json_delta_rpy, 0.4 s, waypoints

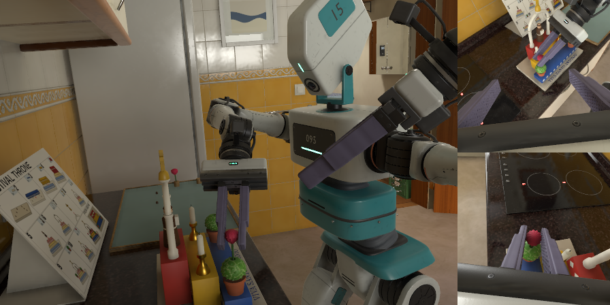R 509 294 152, 37 68 -63, 88 -47 1, 25. L 411 437 310, 50 -59 -64, -76 -64 0, 128. Base. Camera 713 867 450, -34 -92 -22, -93 36 -8

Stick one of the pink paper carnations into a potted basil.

{"right": {"position": {"x": -2.1, "y": -4.0, "z": -3.2}, "rotation": {"roll": 4.2, "pitch": -2.0, "yaw": -0.1}}, "left": {"position": {"x": 0.1, "y": -0.3, "z": 0.1}}, "base": {"forward": -0.1, "left": -0.1, "turn_left": 0.0}}
